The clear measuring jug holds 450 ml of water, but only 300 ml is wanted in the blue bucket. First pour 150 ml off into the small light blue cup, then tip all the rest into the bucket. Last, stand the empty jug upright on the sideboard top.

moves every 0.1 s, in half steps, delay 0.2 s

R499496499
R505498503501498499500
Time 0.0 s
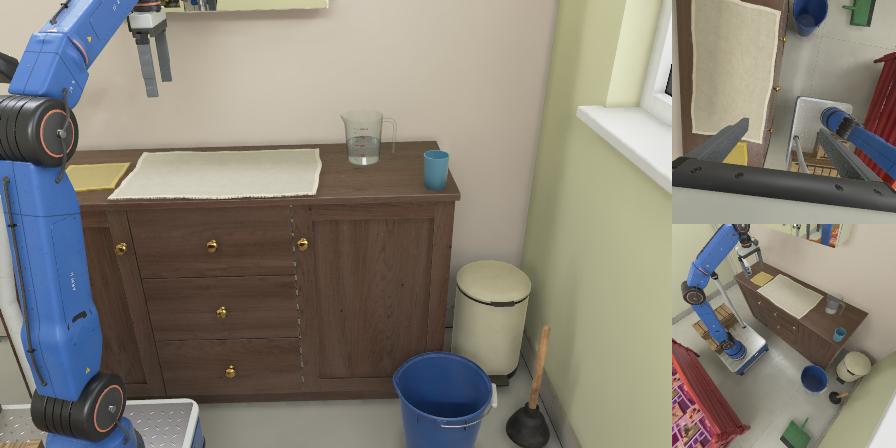C528 R394590596500600501503501400128

R519500507502494496500
R544502517506488492500
R572504527511480488500
R599506535514474482500
R615508542515468478500
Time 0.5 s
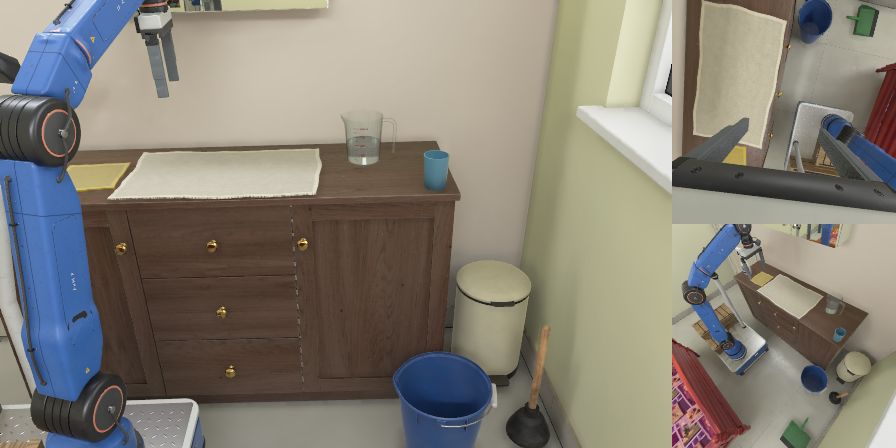C528 R403591599505600505512504401128

R625508547518466476500
R629508549520466474500
R629508549520466474500
R627508550518464476500
R626508551518464476500
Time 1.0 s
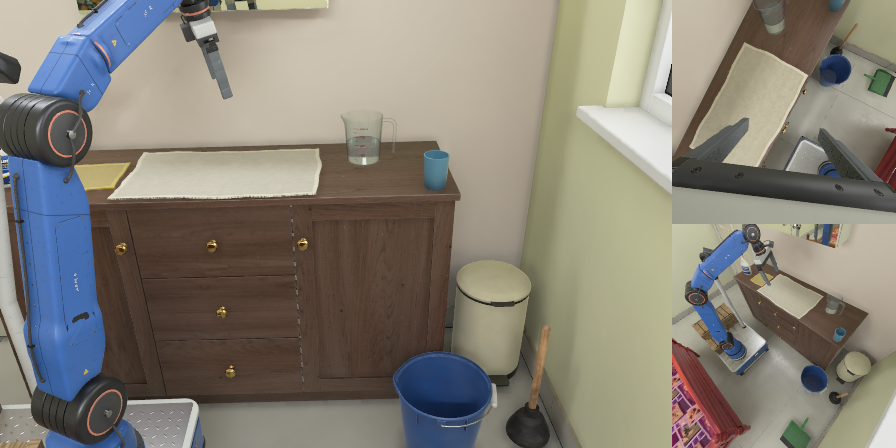C528 R435594611519595523542513410128

R626508551520466474500
R626510551520466474500
R626512551520466474500
R623516551520466474500
R619522552520466474500
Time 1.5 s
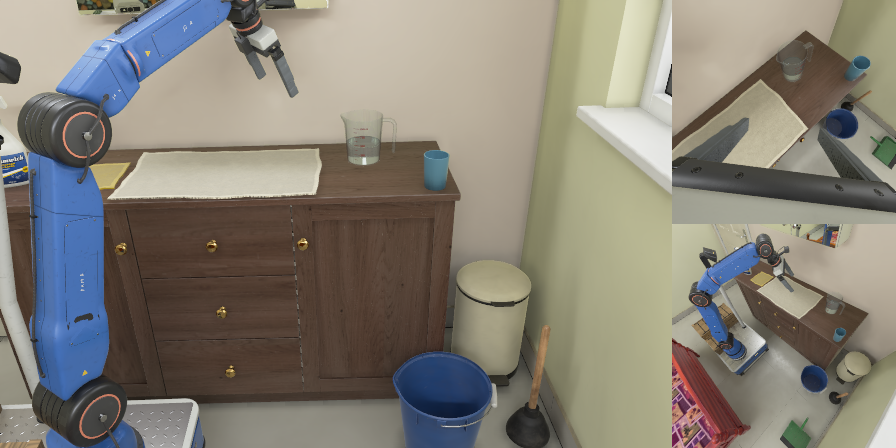C528 R467597625527585545571514431128

R613530555520466474500
R609542556518466476500
R596558557518468478500
R579580556517470480500
R554594551514478482500
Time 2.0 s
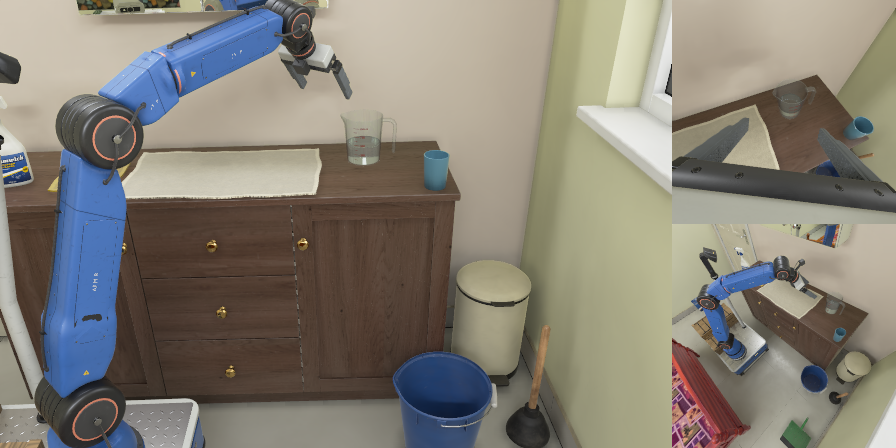C528 R498610640525570567591506460128

R531604544511484488500
R516598536507490493500
R508584527504496496500
R503560519
R501540513
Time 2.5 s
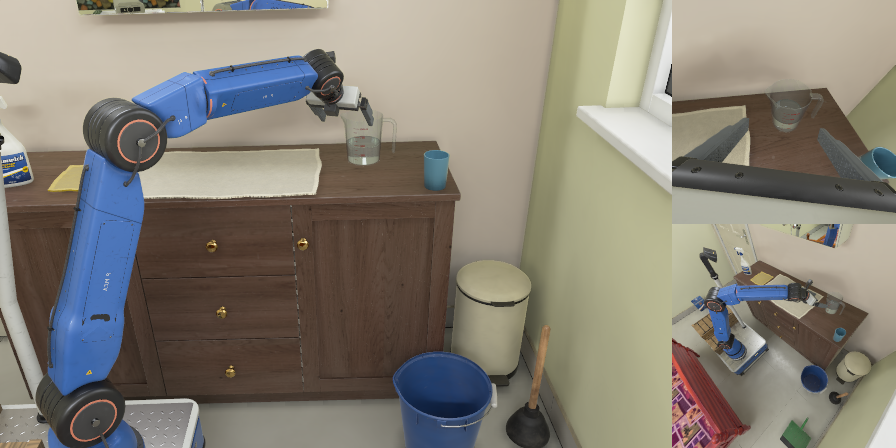C528 R506634651523563574595500470128

R500518506
hold
R499496499
hold
hold
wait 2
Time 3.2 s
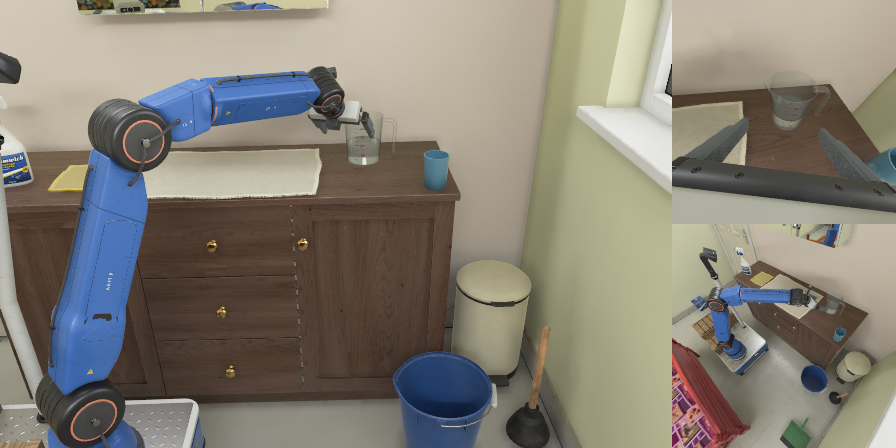C528 R506639652523563574595500470128

R497492497
R497490497
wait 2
R501500504
R504504513
R508514525
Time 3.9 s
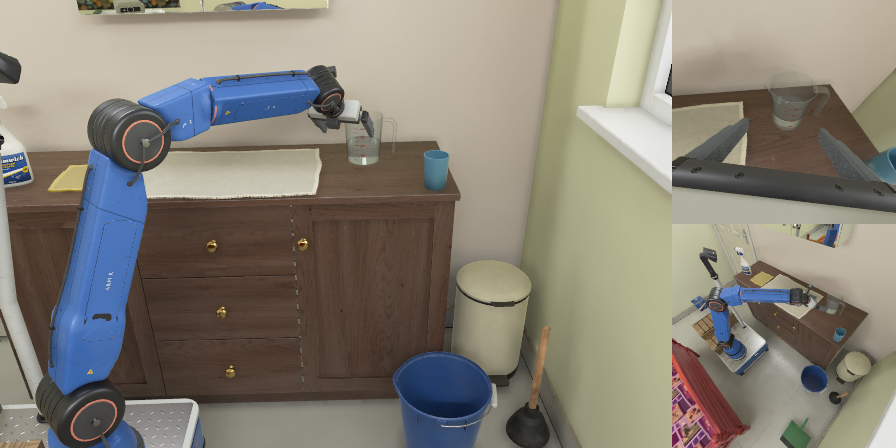C528 R506639652523563574595500470128

R513520536
R518530548
R521534554
R522536558
R522538558
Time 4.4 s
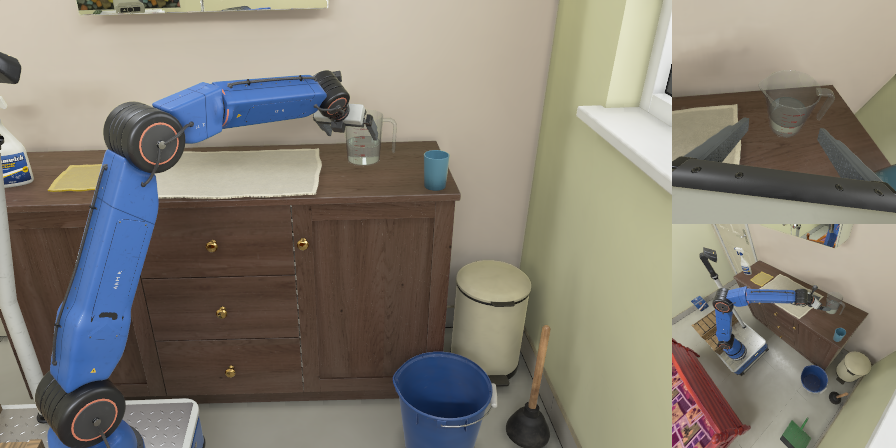C528 R510645662523563574595500470128

R521538554
R518536551
R513530542501500499500
R509522535
R507514523
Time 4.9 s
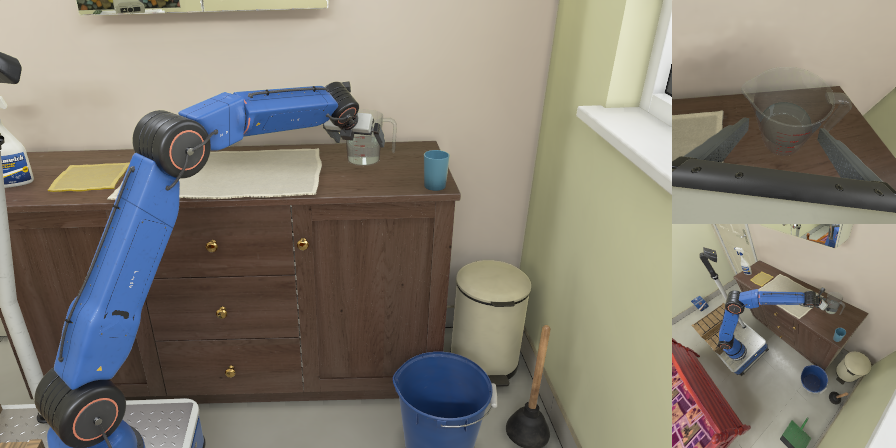C528 R516657677523563574595500470128

R505510517
R502506509
R500502506
hold
hold
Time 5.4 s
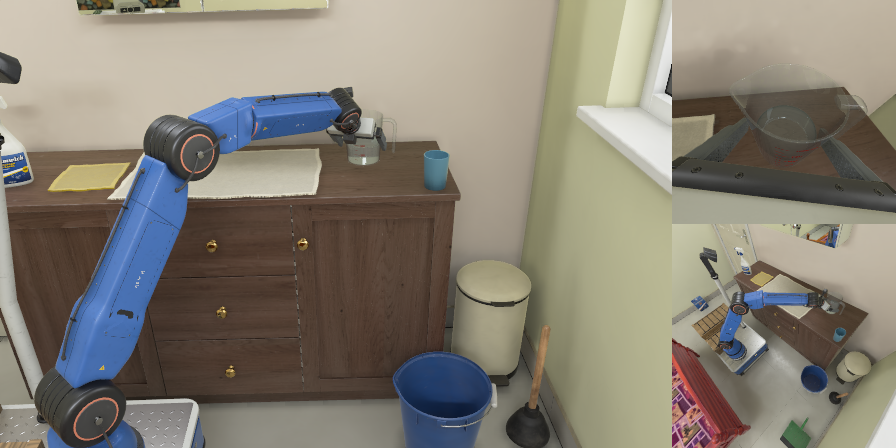C528 R517660681523563574595500470128

hold
R499494499500500500494
hold
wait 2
R499496499500500500494
hold
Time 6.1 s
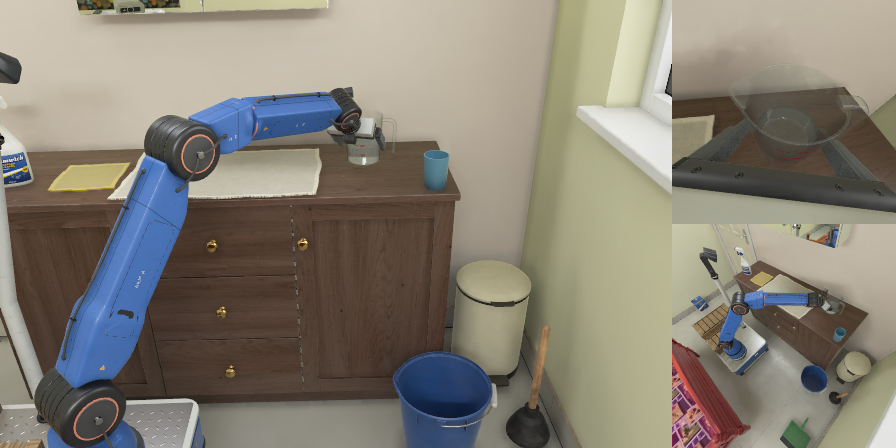C528 R517660681523563574595500470122

R499496499500500500494
hold
hold
hold
R497486497501500499494
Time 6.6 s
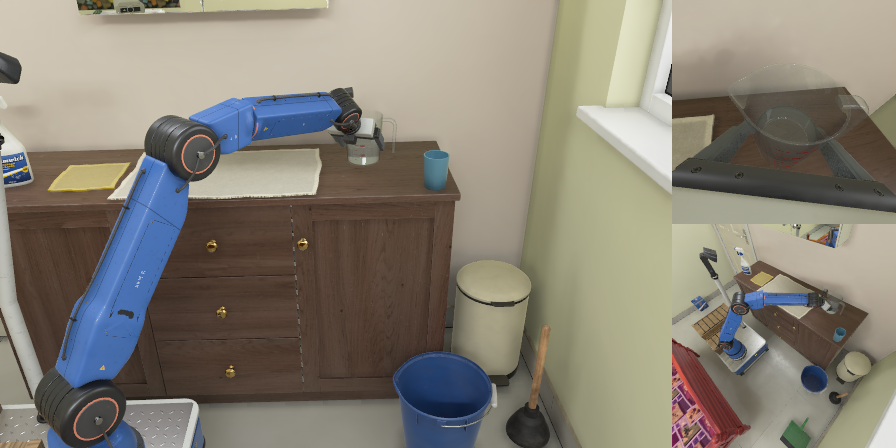C528 R517660681523563574595500470114

R497476497
R499456499
R499440499
R500422497501502499500
R503408492
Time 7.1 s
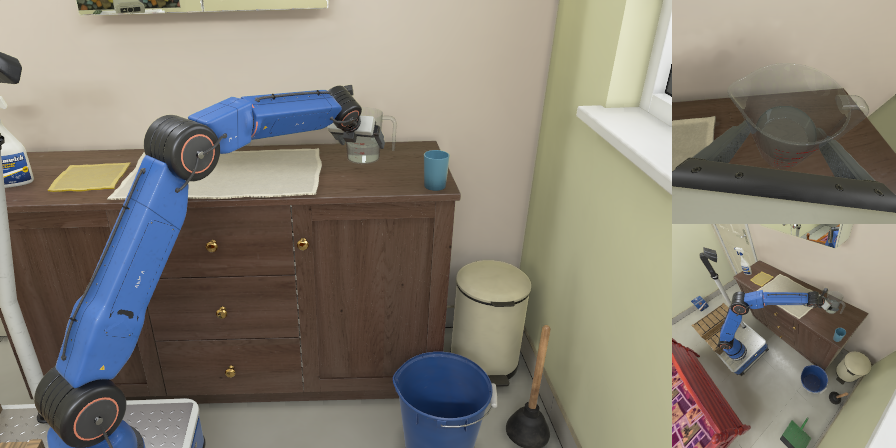C528 R517655681523563574595500470114

R509402484501504499500
R519406473501508499500
R531420456501514499500
R543434443501518499500
R551452434501522499500
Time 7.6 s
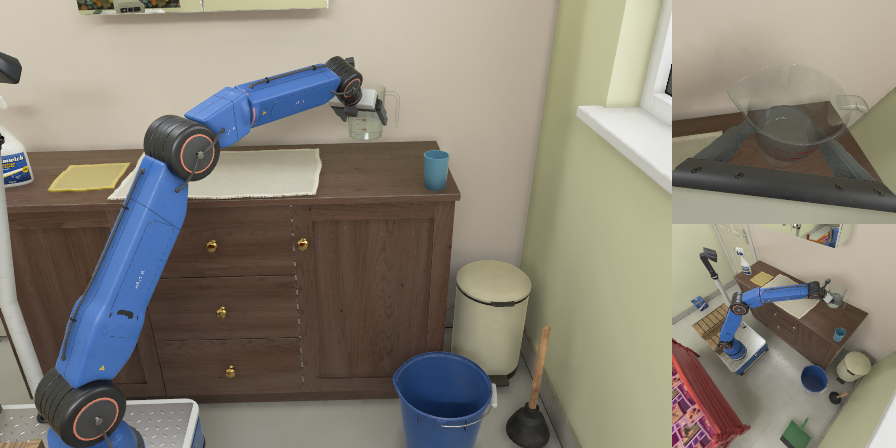C528 R520635677527563573594500466114

R555464430501524499500
R558474424500526500500
R558478421500528500500
R558482421499530496500
R558486421498530491500
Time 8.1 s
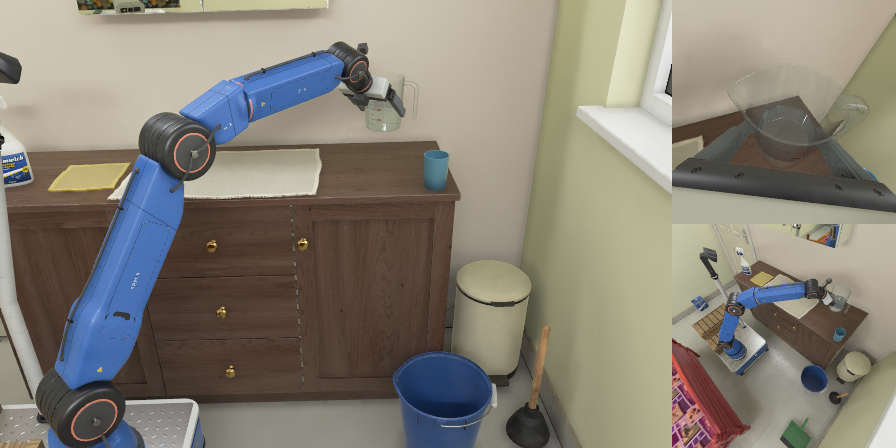C528 R535626660541563566585500447114

R557490423494528487500
R557492423490528485500
R555494427487526482500
R554494431486526481500
R549496432483524481500
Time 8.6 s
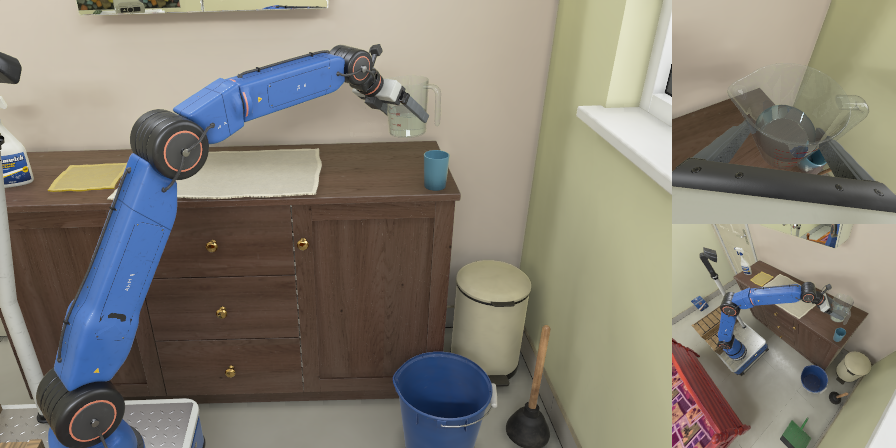C528 R550625640561562549568490427114

R548496433481524482500
R549496432483524483500
R551498434483524483500
R552502432480524483500
R552506429478522485500
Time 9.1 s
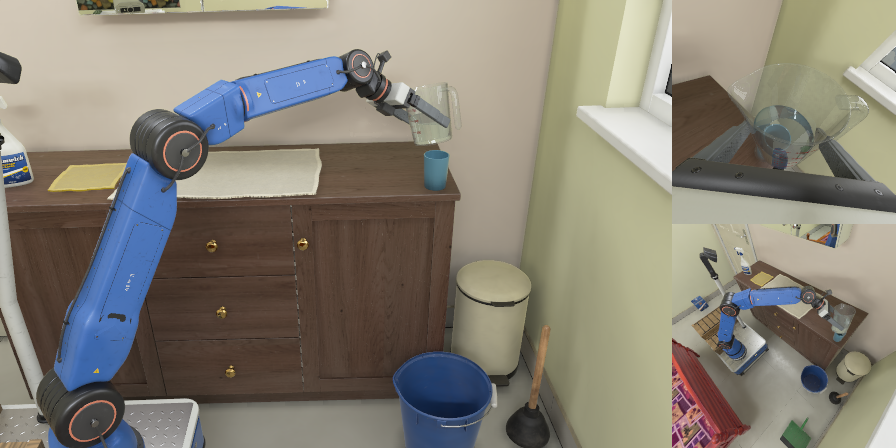C528 R564625622579557525548469418114

R552512427477520483500
R551518428475516484500
R543534440477512486500
R534548454478508487500
R519552473481504490500
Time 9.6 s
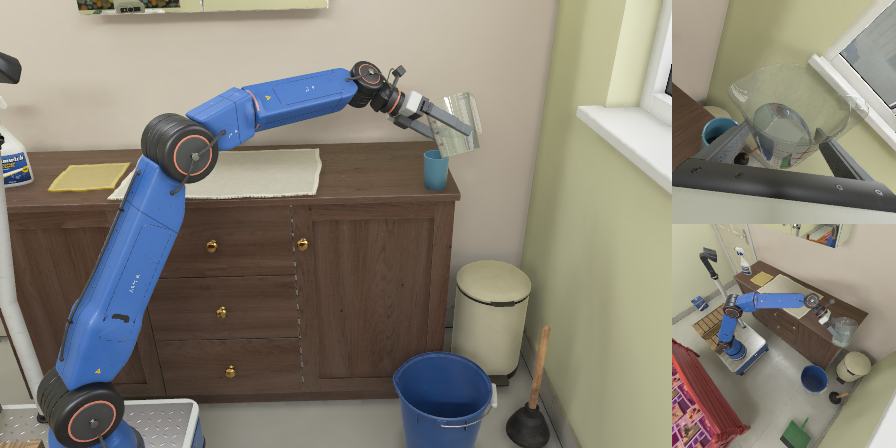C528 R578630605588548500528448419114

R506550486482502492500
R499540496486500494500
R496530498490500495500
R497518497495500497500
R497510497497500497500
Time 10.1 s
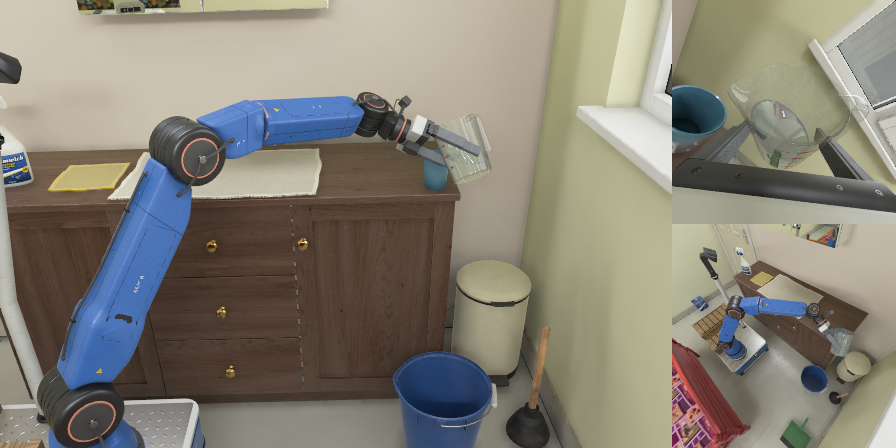C528 R582643600591540490521435427114

hold
R497496500499500499500
hold
hold
hold
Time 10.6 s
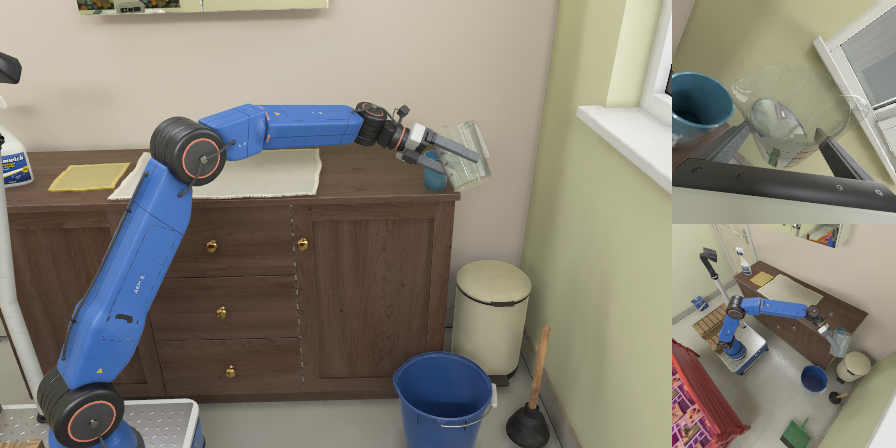C528 R582646600591539489520433429114

hold
hold
hold
hold
hold
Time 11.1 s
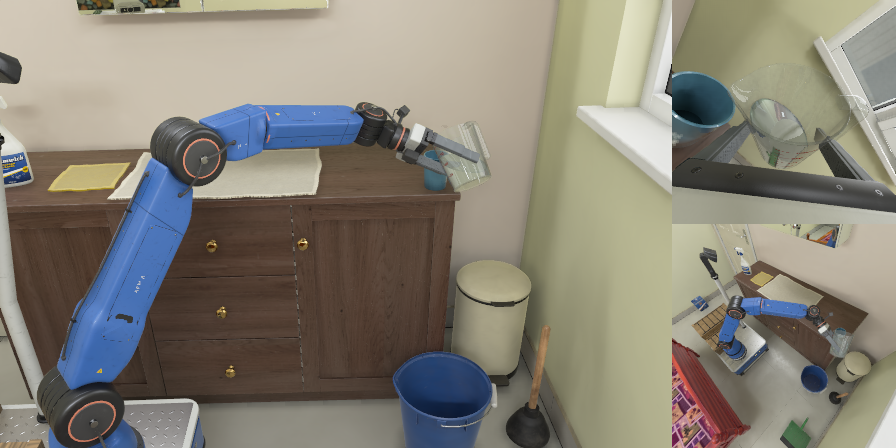C528 R582646600591539489520433429114

hold
hold
hold
hold
hold
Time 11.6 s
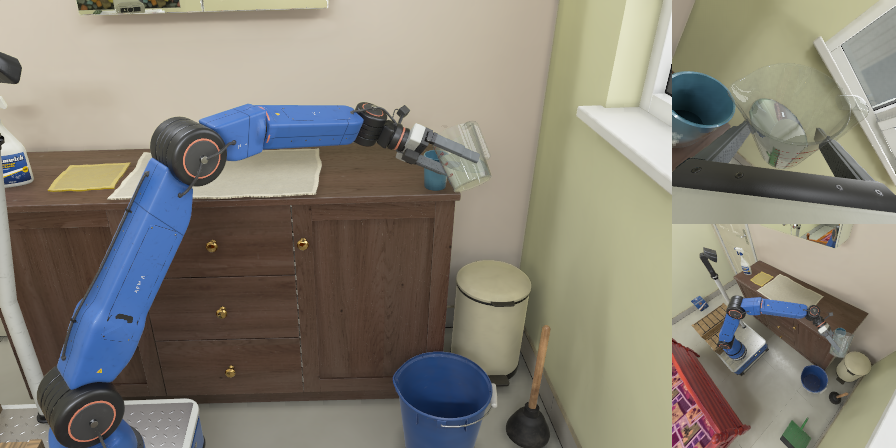C528 R582646600591539489520433429114

hold
hold
hold
hold
hold
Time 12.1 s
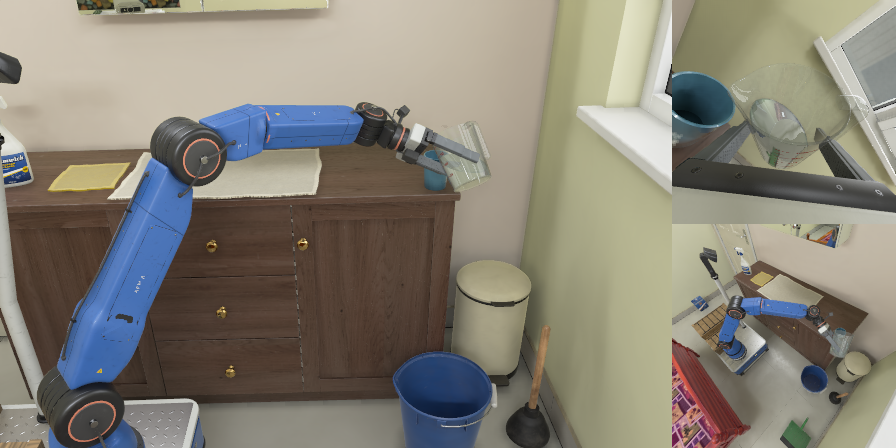C528 R582646600591539489520433429114

hold
hold
hold
hold
hold
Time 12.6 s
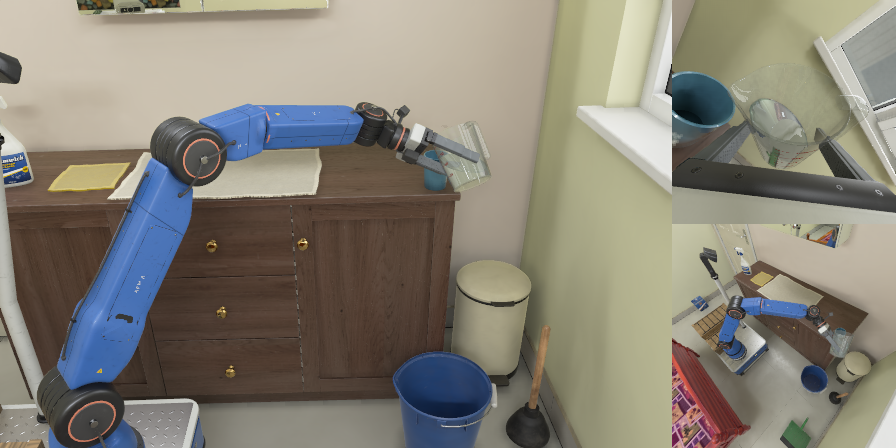C528 R582646600591539489520433429114

R497490497499500499500
R499486496493500495500
R499482496486500491500
R499478496481500488500
R499474496477500486500
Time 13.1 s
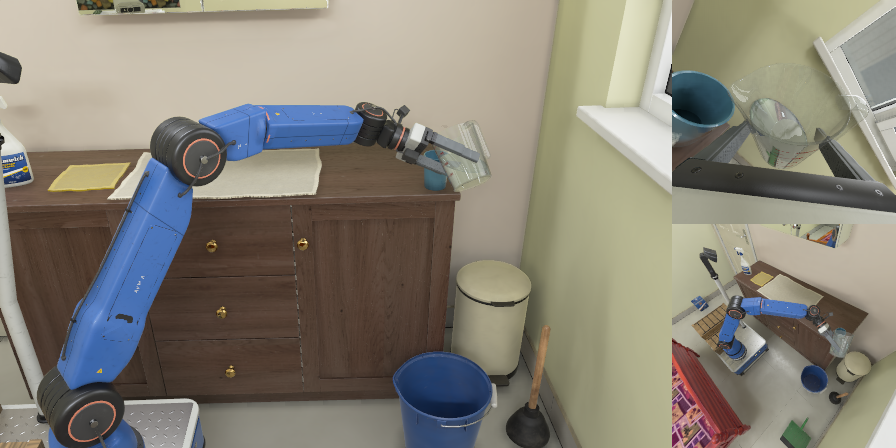C528 R582645599592536488519429432114

R499472496477500486500
R499476499479500489500
R497478500485500492500
R497482500490500495500
R497486497495500497500
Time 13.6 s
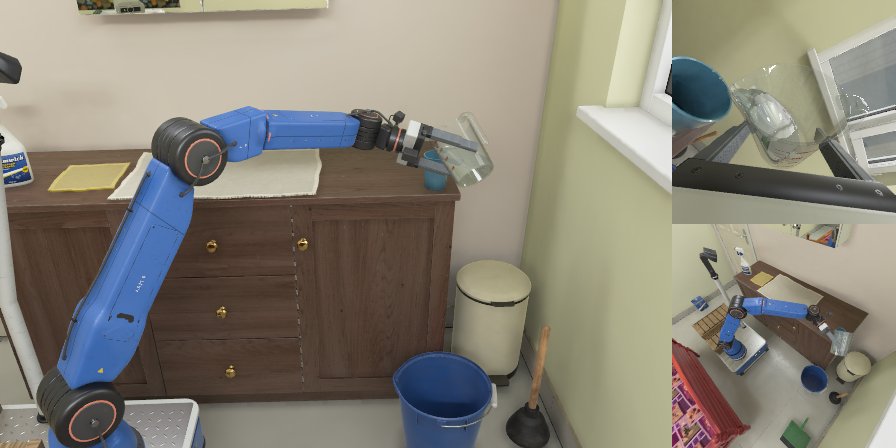C528 R582641599595524482511416447114

R497490497496500496500
R499490499
R497490500497500497500
hold
R496490498497500497500
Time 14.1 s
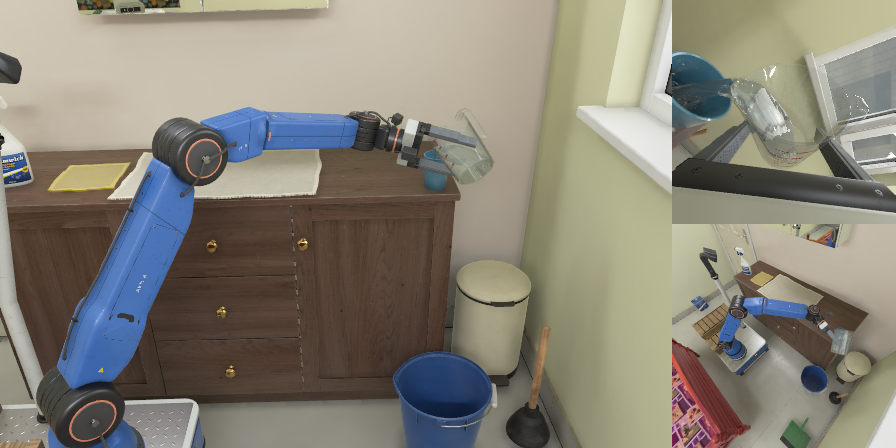C528 R582640599596521481509414450114

R497488497497500497500
R499488499496500498500
R499490499496500498500
R499492499497500497500
R497490497497500497500
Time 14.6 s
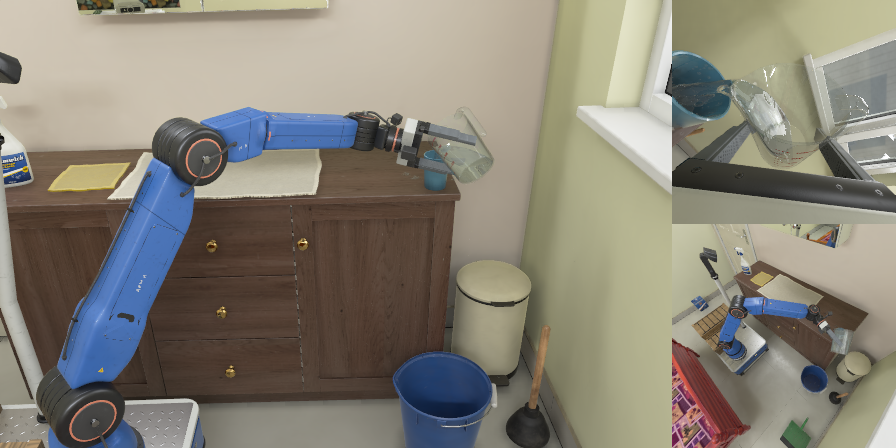C528 R582639599596519480508412453114

R497490497497500497500
R497490500497500497500
R497492500497500497500
R499496499501500501500
R497500497510500505500
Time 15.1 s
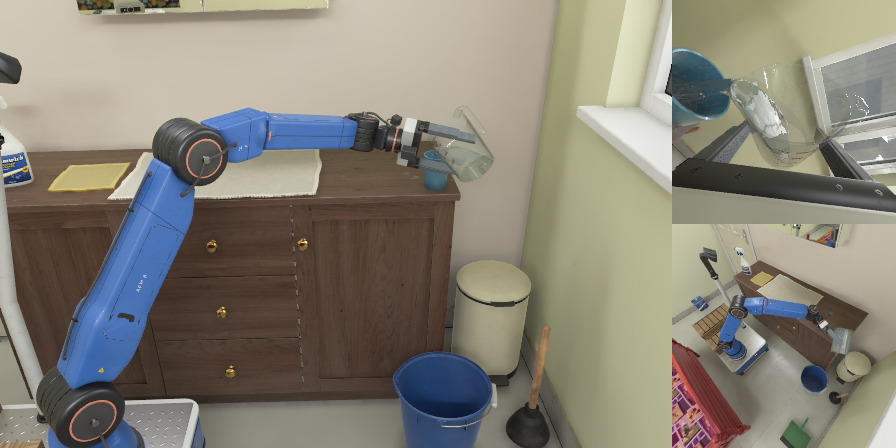C528 R582638599596517480507411455114

R499508496518500508500
R499512496525500510500
R499516499528500513500
R497514500529500514500
R496512501525500513500
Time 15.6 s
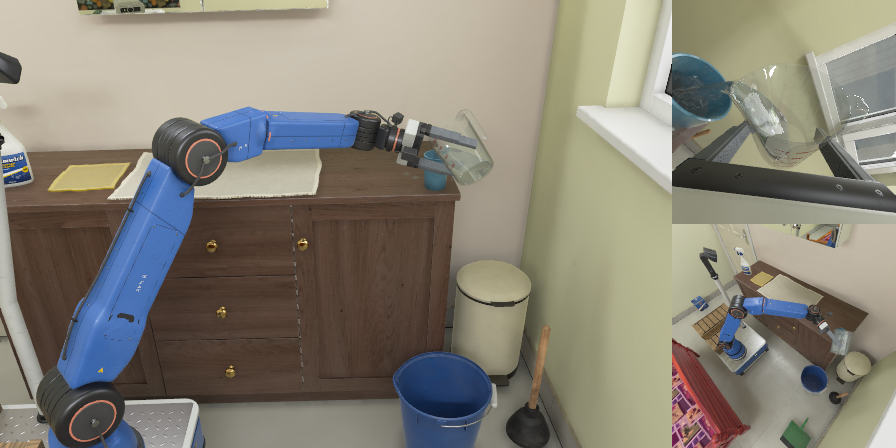C528 R582642599595528484513420442114

R496508501522500510500
R496504501514500506500
R497500497508500503500
hold
R499496499
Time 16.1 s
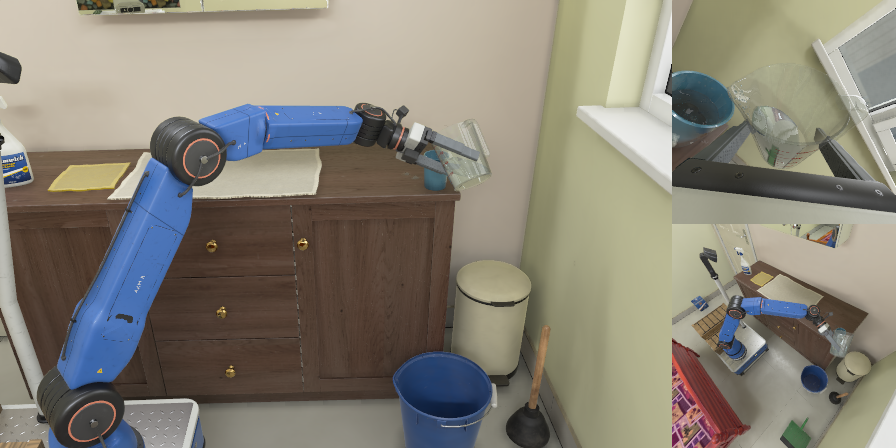C528 R582646600592538489520432430114

R497494500
hold
hold
hold
hold
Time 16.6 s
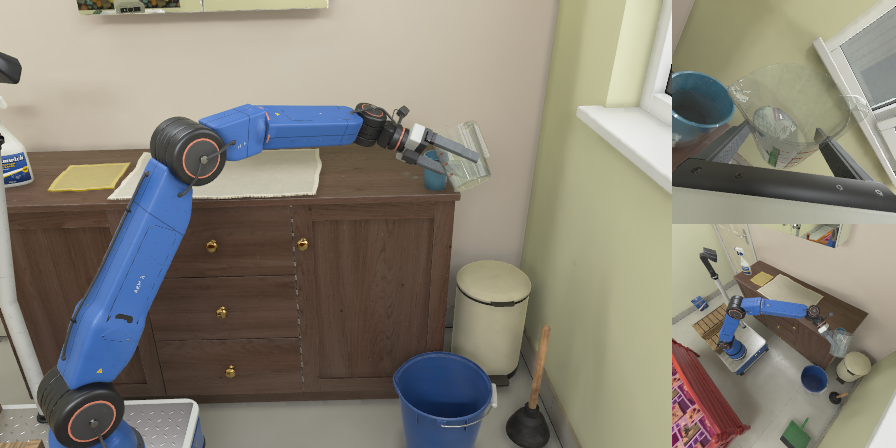C528 R582646600592538489520432429114

hold
hold
hold
hold
hold
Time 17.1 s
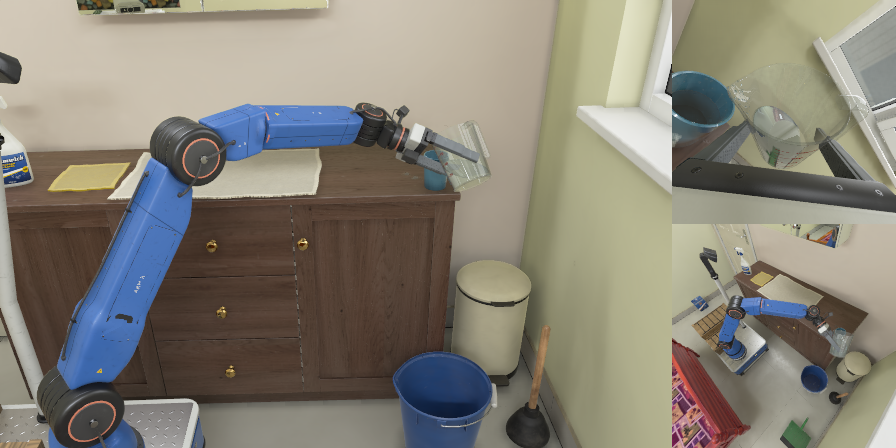C528 R582646600592538489520432429114

hold
hold
hold
hold
hold
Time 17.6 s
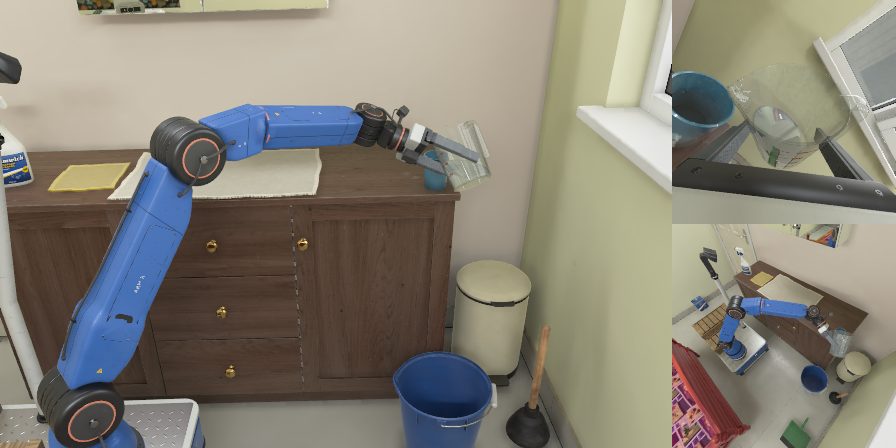C528 R582646600592538489520432429114

hold
hold
hold
R500486494503500500500
R504476486505500503500
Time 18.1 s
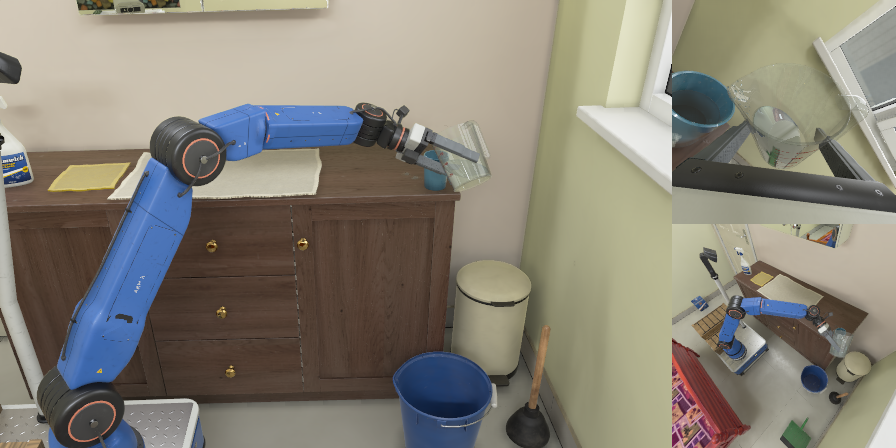C528 R582646600592538489520432429114

R506462471510500505500
R506458452514500506500
R500464425521504508500
R496480402524508508500
R490522396524512508500
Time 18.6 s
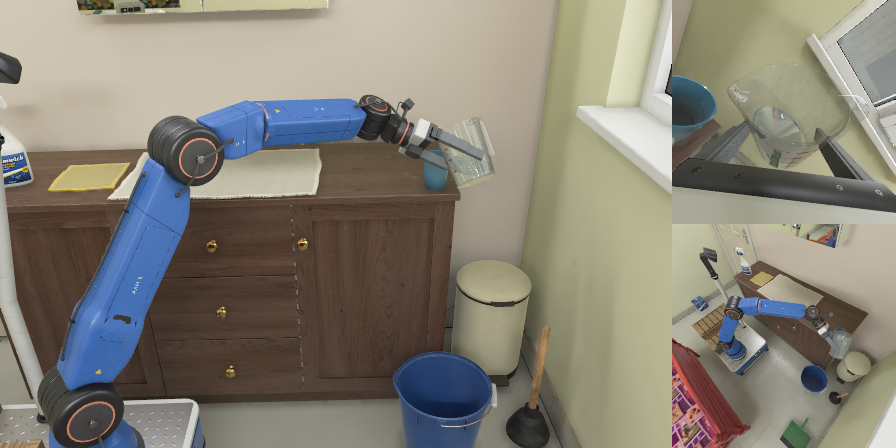C528 R583640592590543492523439424114

R490566405519516510500
R490600420511520506500
R491612436505522503500
R492618449501522499500
R494622454500522500500
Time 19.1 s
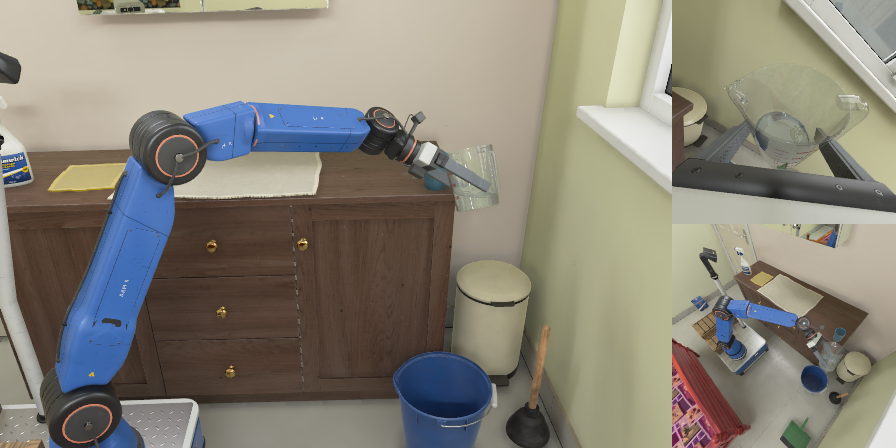C528 R582655569585551489516455412114

R494624457499522501500
R494622460500520500500
R494624463500516500500
R494624463500512500500
R495624464499508501500
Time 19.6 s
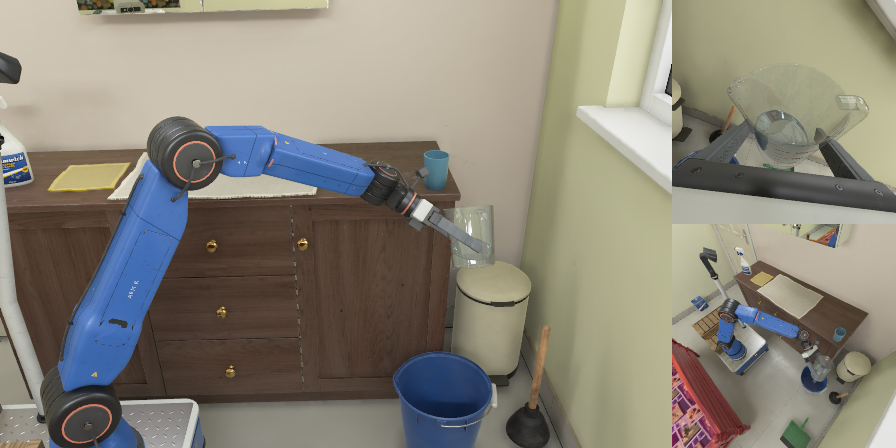C528 R581688558582551474499455410114

R493622466
R495622467
R495622467
R493622468499500499500
R492622467496500498500
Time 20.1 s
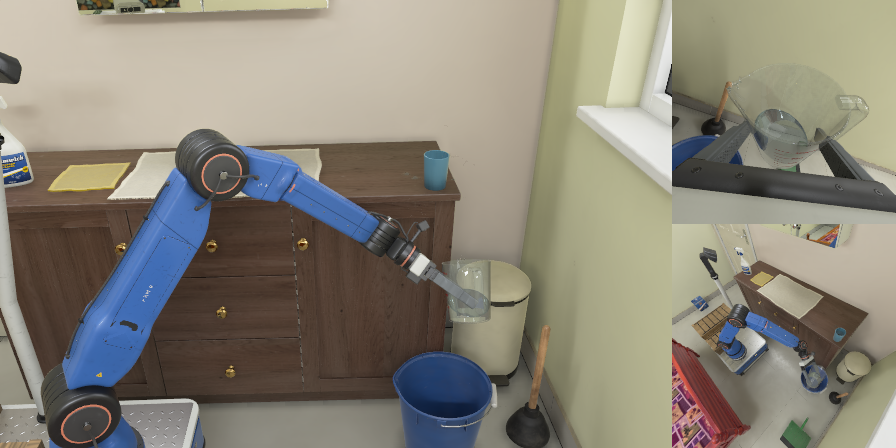C528 R580722549581551470495455411114

R495624467492500500500
R498622467486500499500
R496616469480500499500
R493606471479500497500
R494592476479500497500
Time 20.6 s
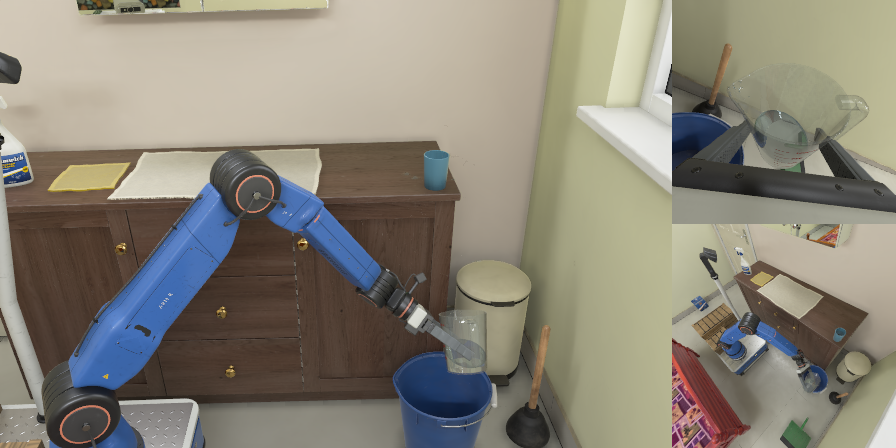C528 R580755541581548466495449414114

R497578479480500496500
R498562483485500498500
R496548487487500498500
R496528490492500500500
R498516494494500500500
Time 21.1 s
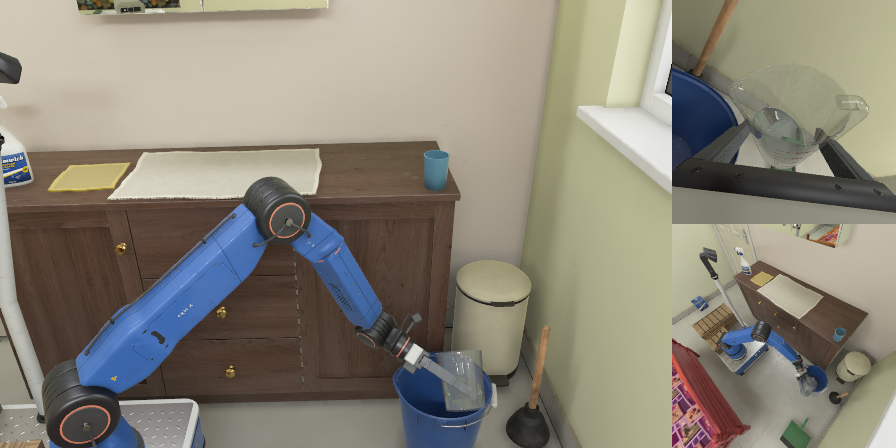C528 R579778535582540459494435424114

R499504496
hold
hold
hold
hold
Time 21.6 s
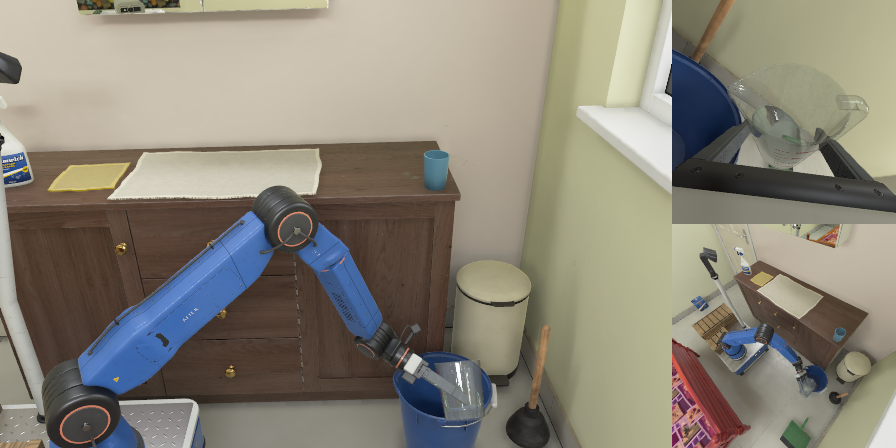C528 R579782534582539458494433426114

R499492499492500497500
R500492497483500496500
R500494497475500496500
R500494497470500497500
R499496499466500495500
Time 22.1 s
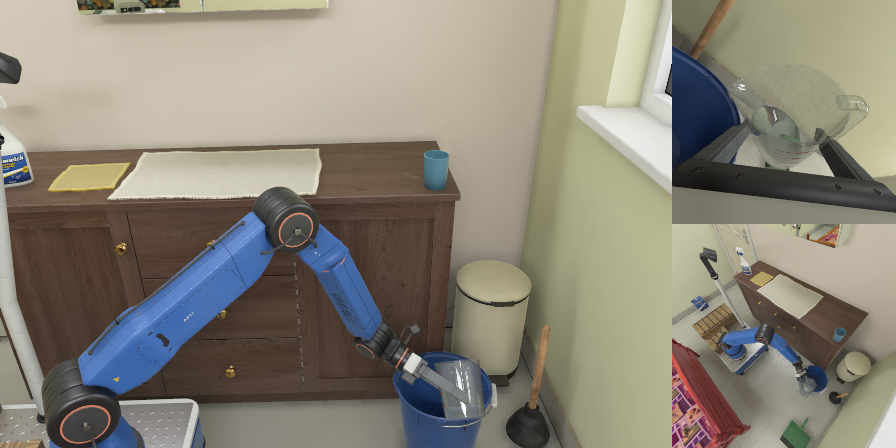C528 R579782534582534455493427432114

R499492499466500495500
R499494501472500496500
R500490503479500497500
R500492503485500498500
R499490501487500498500
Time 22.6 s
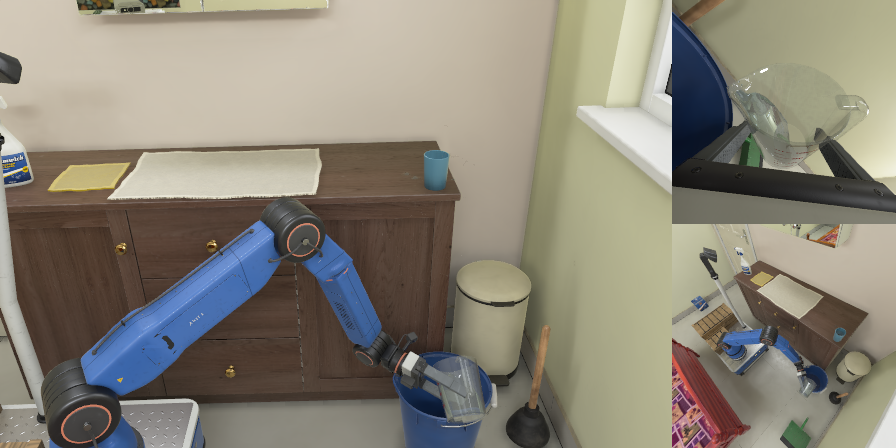C528 R579782533583518447491411456114

R499490501490500498500
R499490501492500497500
R499490501492500497500
R499490501490500498500
R500488503490500498500
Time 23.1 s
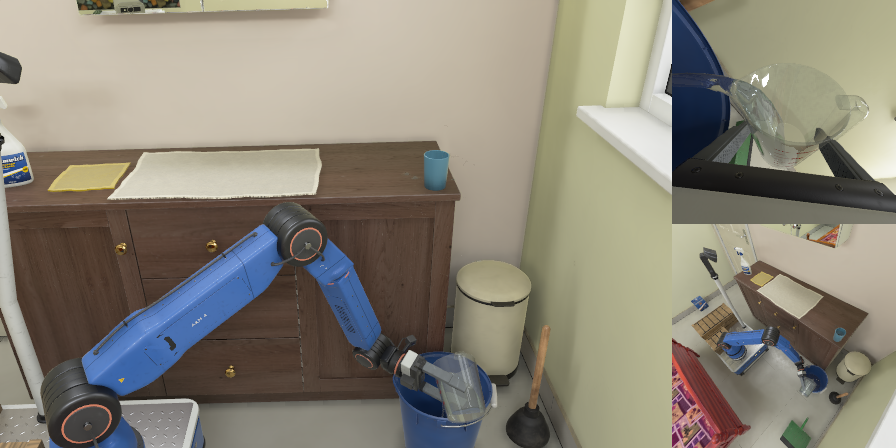C528 R579781534583512446489408463114

R500488503490500498500
R500488503492500500500
R499486501492500500500
R499484501490500498500
R498486504489500497500
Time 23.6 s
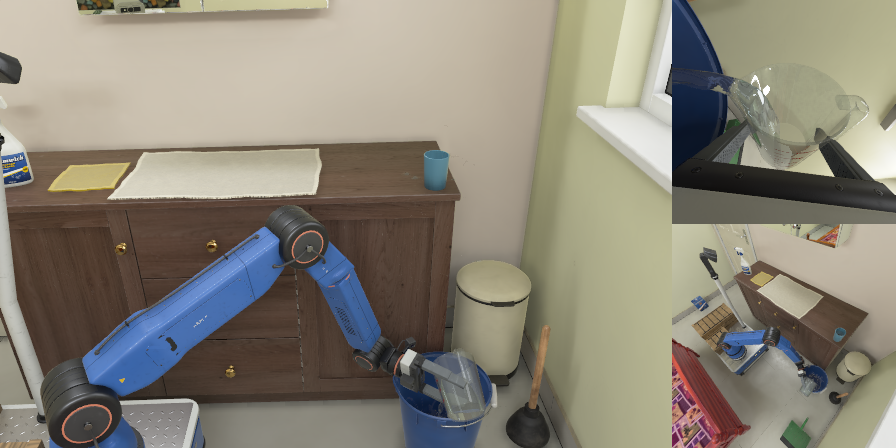C528 R579779535583507445489405471114

R500486506489500497500
R500484506489500499500
R498482504487500498500
R497482505487500498500
R498482507486500496500
